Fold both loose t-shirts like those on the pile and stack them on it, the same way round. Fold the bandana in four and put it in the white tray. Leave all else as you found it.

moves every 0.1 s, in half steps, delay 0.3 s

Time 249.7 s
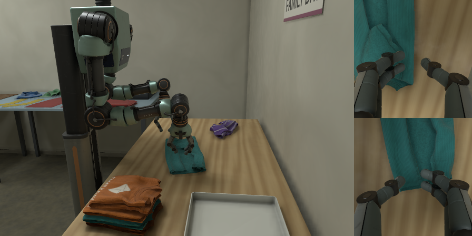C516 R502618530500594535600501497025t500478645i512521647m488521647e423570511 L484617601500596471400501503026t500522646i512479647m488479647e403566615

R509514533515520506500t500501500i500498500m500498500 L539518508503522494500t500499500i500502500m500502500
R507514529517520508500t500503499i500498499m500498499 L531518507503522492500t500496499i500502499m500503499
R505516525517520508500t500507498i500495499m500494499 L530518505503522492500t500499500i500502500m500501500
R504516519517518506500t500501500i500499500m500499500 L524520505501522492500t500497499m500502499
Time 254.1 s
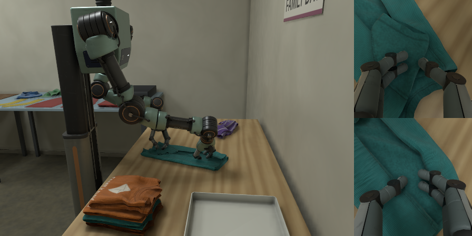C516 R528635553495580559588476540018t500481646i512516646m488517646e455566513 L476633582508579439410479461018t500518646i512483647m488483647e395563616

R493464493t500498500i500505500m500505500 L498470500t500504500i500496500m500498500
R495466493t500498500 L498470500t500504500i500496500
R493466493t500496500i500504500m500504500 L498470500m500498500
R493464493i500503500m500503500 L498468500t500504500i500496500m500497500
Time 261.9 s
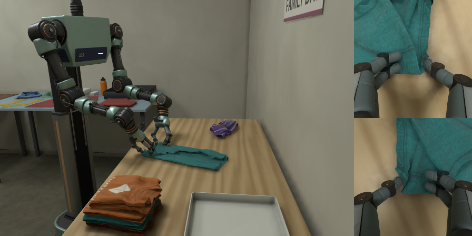C516 R458637572534588532587484453030t500478642i512525645m488525645e368567588 L475637602490587453414516548030t500522643i512475645m488474645e415567671

R504498498496500496500t500494504i500503502m500503502 L504498498498500496500t500507504i500496503m500497502
R502498498496500496500t500491504i500505502m500506502 L504500496498500496500t500509504i500494503m500495503
R504498498t500489504i500508503m500508503 L504500496t500509504i500493503m500494503
R504498496t500494503i500505502m500505502 L504498498t500505503i500496502
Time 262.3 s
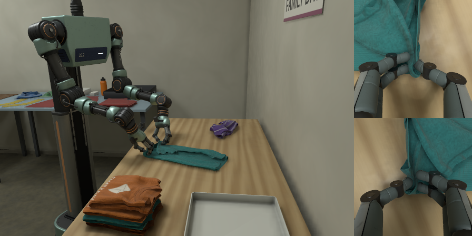C516 R459637572536588531586481453005t500490640i512513643m488513643e368567588 L476637602493587451414520548007t500511640i512487643m488486643e415567672

R504498496t500501501i500500501m500500501 L504498498t500498500i500502500m500500501
R504498496t500509498i500494499m500494499 L504500498t500491497i500508498m500507498
R504500498t500515494i500488496m500489496 L504500496t500482493i500515495m500514495
R504498498t500509497i500492498m500492498 L504500496t500482492i500515494m500515494
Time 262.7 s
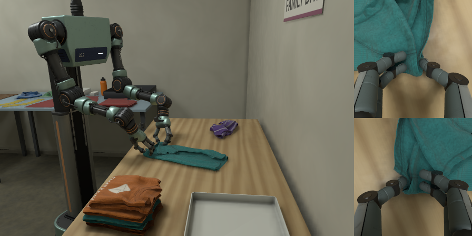C516 R460637571538588529586478453022t500480645i512519646m488519646e368567588 L477637601494587450415522547021t500519645i512480646m488482646e415567671

R504498498t500506498i500494498m500494498 L504500498t500491497i500508498m500508498
R504498496t500503500i500497500m500496500 L504498498t500499501i500502500m500502500
R504498496t500505499i500496499m500495499 L504498498
R504498498t500505498i500496499m500495499 L504500498t500496499i500505499m500505499
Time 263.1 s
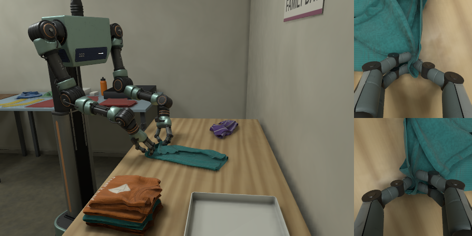C516 R461637571538588529586478453003t500491641i512511644m488512644e369567587 L478637600494587450415521547000t500507640i512491643m488490643e416567671

Rt500507498i500495499m500494499 Lt500497500i500503500m500504500
R500500500t500507497m500493498 Li500504499
Rt500508497i500494498 Lt500494498i500506498m500506498
Rt500509496i500493497m500492497 Lt500490496i500509497m500509497
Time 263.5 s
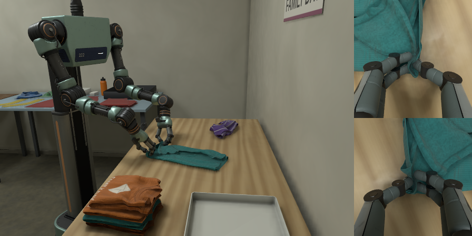C516 R463637570538588529586478453001t500492642i512509644m488510644e370567586 L479637600494587450415521547000t500507642i512491644m488490644e418567670

R500500500 L500500500t500488494i500511496m500511496
R504500498t500510496i500492497m500491497 L504502498t500486493i500512495m500513495
R506500497 L506502497t500484491i500514493m500515493
R506500497t500511495i500491497m500491497 Lt500482490i500515493m500515493
R502500498i500490496m500490496 L502502498
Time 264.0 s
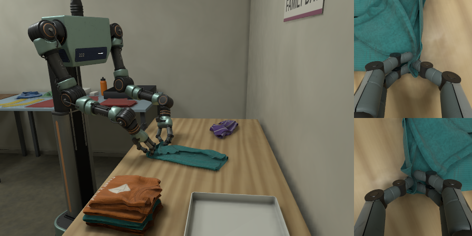C516 R463637570538588529586478453000t500493642i512509644m488510645e371567586 L480637600494587450415522547000t500507642i512492645m488491645e418566670

Rt500514493i500488495m500488495
Rt500516491i500487494m500486494
Rt500519490i500485493m500484493
hold
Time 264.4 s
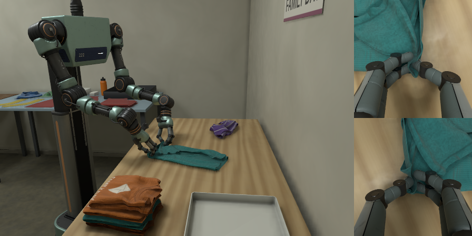C516 R464637569538588529586478453000t500493643i512508645m488509645e372566585 L481637599494587450415522547000t500506642i512493645m488492645e419566670

hold
L498500502
R500492500504504500500t500518489 L498492500500496504500
R500482500508506503500 L498484500499494508500
R502474500510506503500 L500476498499494510500t500485492i500513494m500514494
R504472500510506503500i500485493 L500472498499494510500t500490496i500508497m500509497
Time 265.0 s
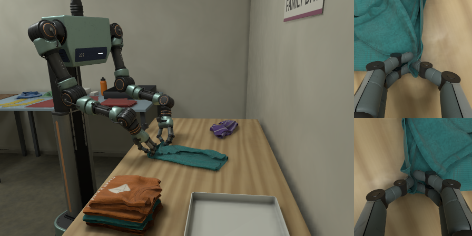C516 R464637569538588529586478453000t500494643i512508645m488509645e372566585 L481636599494587450414521547000t500506642i512493645m488492645e419566670

R504470500510506503500 L500470498499494510500t500495498i500505498m500505498
R504470500510504505500 L500472498499496510500m500506498
R506470499509500507500 L505470494499500510500t500494498i500506498
R510470497509496507500 L509470493501504510500
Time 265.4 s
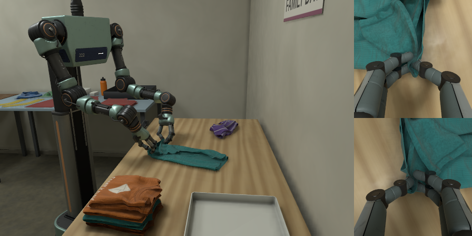C516 R465633569538587533584483449000t500494643i512508645m488509645e372566584 L481633599491586450411516543000t500506643i512493645m488492645e420566670

R515470494509494507500 L513468491503506512500
R515468492509492509500 L515468492503508512500t500493497m500507497
R517466488509492509500 L517466492503508512500i500507497
R519466488509492507500 L519468492503508512500
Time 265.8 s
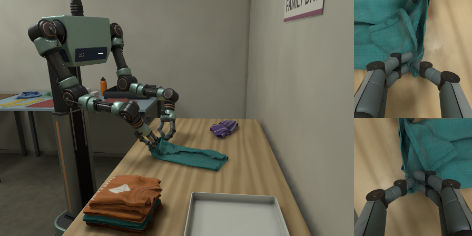C516 R466626569533586539585491447000t500494643i512508645m488509645e375565581 L482626597484585450410509543000t500507643i512492646m488491646e424565669

R521466488509492507500 L523466490503508512500
R521466488509492507500 L523466488503506510500
R513478491506496505500 L513476493501504506500
L502490498
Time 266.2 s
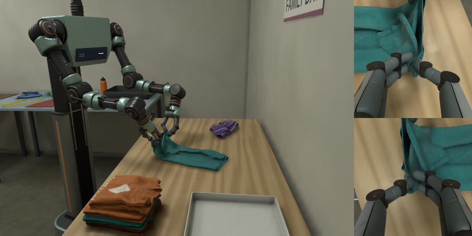C516 R470620566526585547588500452000t500494643i512508645m488509645e383560575 L486620595474584453413500548000t500507644i512492646m488491646e433560665

R496496502
R496496502500500500500
hold
L500498500
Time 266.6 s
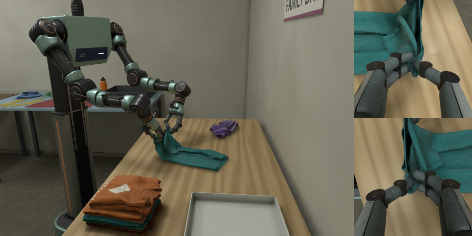C516 R473616565522584550589504454000t500494643i512508645m488509645e389556571 L489616594469583454414496551000t500507644i512492646m488491646e440556663

hold
hold
hold
B504500500
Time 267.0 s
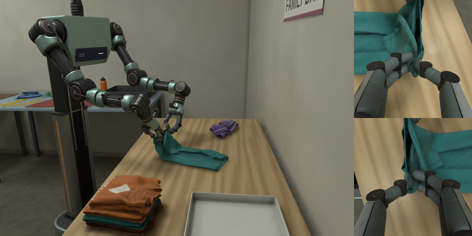C516 R473616565522584550589504454000t500494643i512508645m488509645e389556570 L489616594469583454414496551000t500507644i512492646m488491646e440556663

B512500500
B524500500
B535500500
B544500500
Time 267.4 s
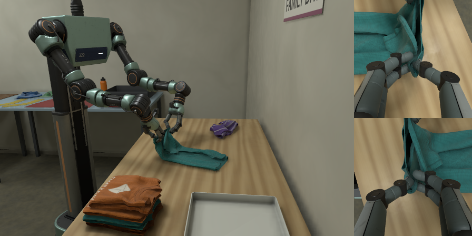C516 R473616565522584550589504454000t500494643i512508645m488509645e389556570 L489616594469583454414496551000t500507644i512492646m488491646e440556663

B551500499
R500500500 B556500499
B559500500
B558500500
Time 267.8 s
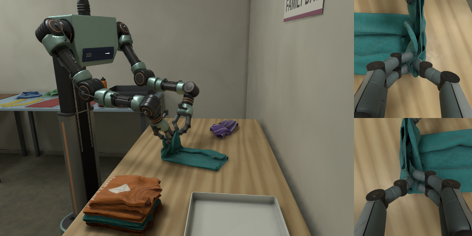C516 R487616557522584550589504454000t500494643i512508645m488509645e401555564 L503616586469583454414496551000t500507644i512492646m488491646e452555656

B555500500
B551500499
B544500500
B534500500
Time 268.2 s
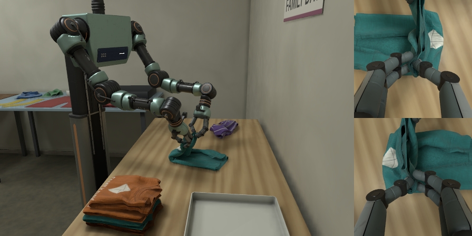C516 R508616545522584550589504454000t500494643i512508645m488509645e421556552 L524616574469583454414496551000t500507644i512492646m488491646e472556645

B525500500
B514500499
hold
hold
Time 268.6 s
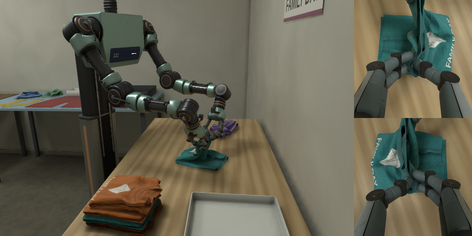C516 R523617536522584550589504454000t500494643i512508645m488509645e437556543 L540617565469583454414496551000t500507644i512492646m488491646e489556636

hold
hold
hold
hold
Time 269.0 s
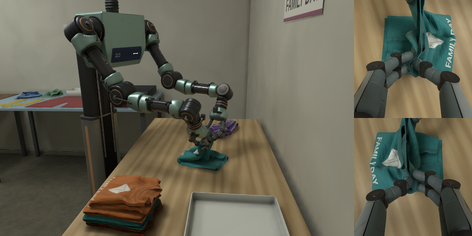C516 R525616536522584550589504454000t500494643i512508645m488509645e440556542 L541616565469583454414496551000t500507644i512492646m488491646e491556634

hold
hold
hold
hold
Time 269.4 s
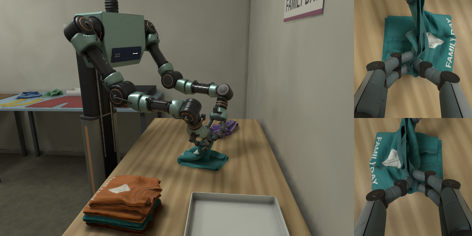C516 R525616535522584550589504454000t500494643i512508645m488509645e441556541 L541616564469583454414496551000t500507644i512492646m488491646e492556634

hold
R506506497498500500500 L506506497500498498500
R513514493496502498500 L513514495500498496500
R515520494496502498500 L515518494501498494500
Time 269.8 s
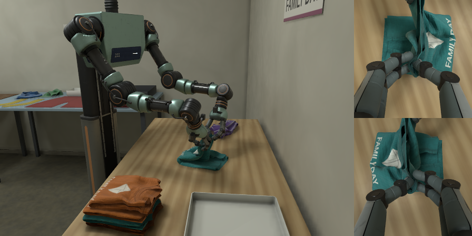C516 R525616536522584550589504454000t500494643i512508645m488509645e441556541 L541616565469583454414496551000t500507644i512492646m488491646e492556634

R513520495496502498500 L513518493501498494500
R511518495496502498500 L509518495501496494500
R509520495494502497500 L509518495501496494500
R509520495494502499500 L507520495
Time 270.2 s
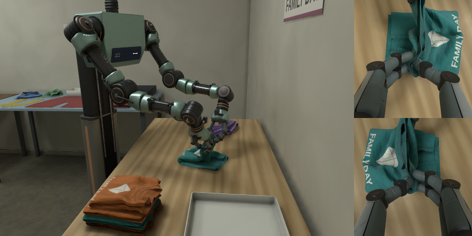C516 R527620534523584548588502453000t500494643i512508645m488509645e443554540 L543619563472584454413498550000t500507644i512492646m488491646e494554633

R508520497494502499500 L509518495502498496500
R508520497494502499500 L506518497503498494500
R506520499494502499500 L506518497503498494500
R504518498494502499500 L502520498503498494500
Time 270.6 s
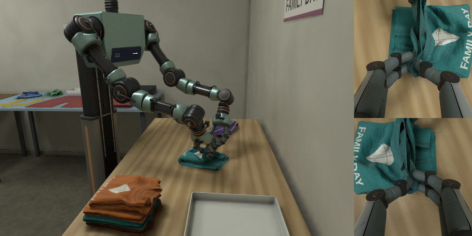C516 R530624533525586545588500452000t500494643i512508645m488509645e445552539 L546624562475585454412500548000t500506644i512492646m488491646e495553631

R502518500 L502516498
R500510500 L500510500502500496500
R498502500498500500500 L500500502502500498500
R498498500 L498498502
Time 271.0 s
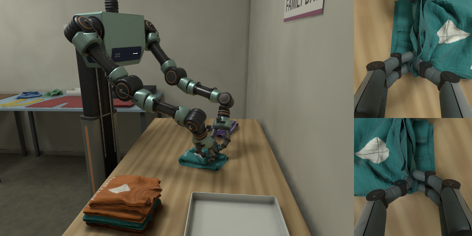C516 R531629532526587542587498451000t500494643i512508645m488509645e448549539 L547628561479587456412502547000t500506644i512492646m488491646e497551630

hold
hold
hold
hold
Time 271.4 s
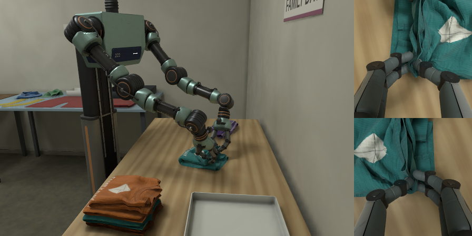C516 R532630532526588541587497451000t500494643i512508645m488509645e449548538 L548630561480588457412503547000t500506644i512492646m488491646e498550629

R496496502
R494494503
hold
hold
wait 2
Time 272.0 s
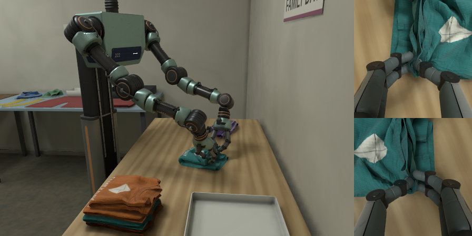C516 R532630532526588540587497451000t500494643i512508645m488509645e449548538 L548630561480588457412503547000t500506644i512492646m488491646e498550629

hold
R500498498 L500498500
R502498496500502498500 L502498500498498498500
R504498496498502498500 L504498498
R502500496498502498500t500518490 L504500500498498498500
R504496498496502496500t500513494i500489496m500488495 L504496498496498496500t500496498i500504498m500505498
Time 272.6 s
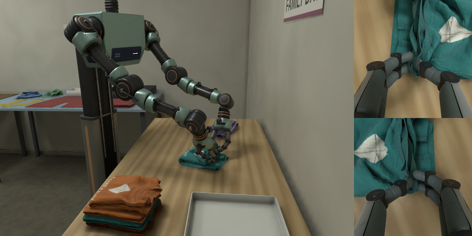C516 R532630532526588541587497451000t500494643i512508645m488509645e449548538 L548630561480588457412503547000t500506644i512492646m488491646e498549629

R502494498495504493500t500501499i500499499m500498499 L502494500497496492500t500503501i500498500m500499500
R500492500495506491500t500492502i500505501m500504501 L502490498495494489500t500508502i500495501m500496501
R498490498495506491500t500490502i500508501m500506501 L500492500495494489500t500509502i500494501m500494501
R500492498493506491500t500487503i500510502m500509502 L502494500495494491500t500511502i500492501m500492501
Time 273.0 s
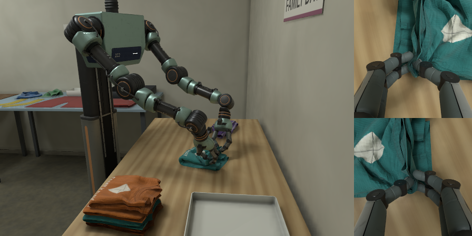C516 R533630531528588539586495450000t500494643i512508645m488509645e449548538 L549630560482588455411505546000t500507644i512492646m488491646e498549629

R502494498493506491500t500492501i500506501m500506501 L502496500497494492500t500505500i500495500m500495500
R502496498495506491500t500494500i500505500m500506500 L504496500497494490500t500506500i500494500m500494500
R502496498495506491500t500497500i500503500 L502496500495496489500t500503500m500497500
R500498498495506489500t500496500i500505500m500505500 L502496500495496491500t500505500i500494500m500495500
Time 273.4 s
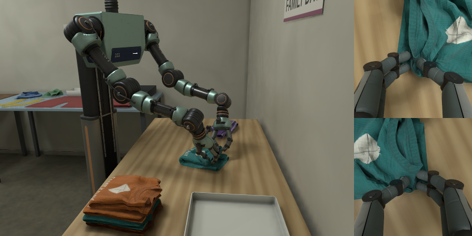C516 R534629530535587534584488447012t500485645i512514646m488514646e444553542 L550629560490587452410513542012t500515646i512486647m488486647e493554631

R500500498493504489500t500496500i500505500m500504500 L502498500495494491500i500496500m500496500
R500500498493504491500t500495500i500506500m500505500 L502500500497494490500t500506500i500494500m500494500
R502500496495506493500i500504500m500504500 L502502500497496492500t500504500i500496500
R505500494496504496500 L506500497497496494500
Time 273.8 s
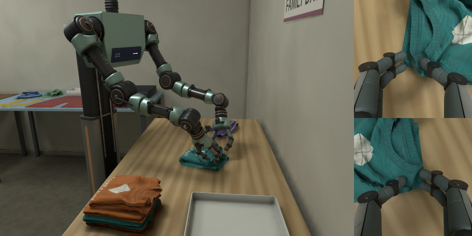C516 R535629529542586529580480444023t500479645i512519646m488520646e441556544 L552628560498586449410520538023t500521646i512481647m488481647e489557633

R509498493 L511498495498498498500
R513498491 L513498493
R513498491 L517498494
R515498490 L517498494
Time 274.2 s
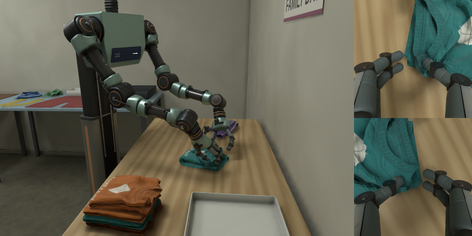C516 R536629528547585524577474442033t500475645i512525646m488524647e439558546 L553629559505585447410526534033t500526646i512475647m488476647e486559633

R515496492 L517496494
R515496490 L515496494
R515496490 L517496492
R515498490 L517498492
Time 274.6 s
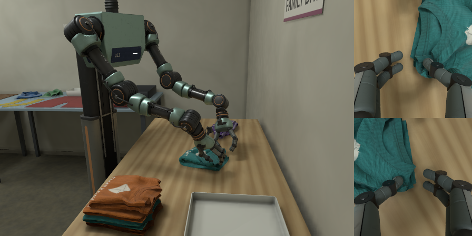C516 R539630526547585524577474442034t500474645i512525646m488525647e442555543 L557629557504585447410526534034t500526646i512475647m488475647e491556632

R515498492 L515498494
R511498493 L513498495
R509492493t500497500i500502500m500503500 L510494497t500503500i500497500m500497500
R503482494 L508480499
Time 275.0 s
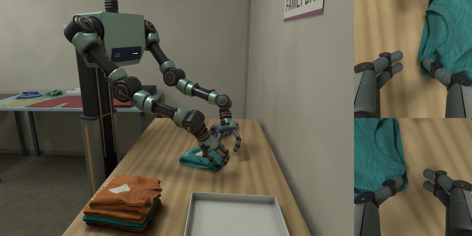C516 R543629524547585524577474442034t500474645i512525646m488525647e448550540 L560629556504585447410526534034t500526646i512475647m488475647e496551629

R496470496t500496500i500504500m500504500 L502470502t500504500i500496500m500496500
R492466499t500497500i500504500m500503500 L499466506t500503500i500497500m500497500
R492468499502502500500t500496500i500504500m500504500 L495470508500498500500t500504500i500496500m500496500
R494472501507510507500t500496500i500504500m500504500 L497472510503490508500t500504500i500496500m500496500
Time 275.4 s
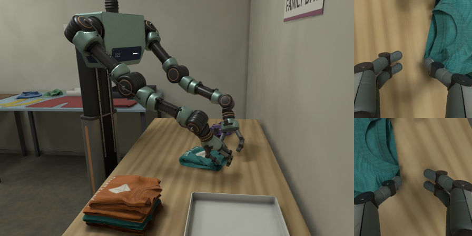C516 R546629522547585524577474442037t500472645i512526646m488527647e451546537 L563628554504585447410526534037t500528646i512473647m488473647e500548628

R492474499510518515500t500496500i500504500m500504500 L495476510506482517500
R488476501514524520500t500495500i500505500m500505500 L497476512508476521500t500504500i500495500m500495500
R484478500514524520500 L491480513510476523500t500504500
R478478502514524518500t500495500i500505500m500505500 L486480519510476523500t500505500i500495500m500495500
